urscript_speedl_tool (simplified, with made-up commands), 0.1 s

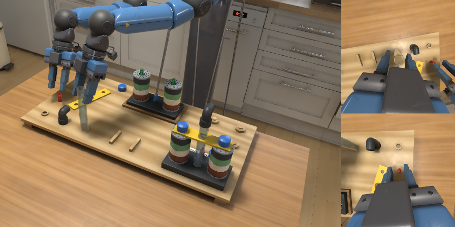R -338 642 963, -11 88 -46, -97 0 24, 32. L -218 577 822, -26 93 -27, -72 1 69, 44. Base. Camera 741, 5 60 80, 100 -8 0

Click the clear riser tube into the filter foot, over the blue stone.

right: speedl(in_tool([0.000, 0.000, 0.000, 0.00, 0.00, 0.00]), a=5)
right: rq_move(168)
left: speedl(in_tool([0.000, 0.000, 0.000, 0.00, 0.00, 0.00]), a=5)
left: rq_move(210)
set_base([0.000, 0.000, 0.00])
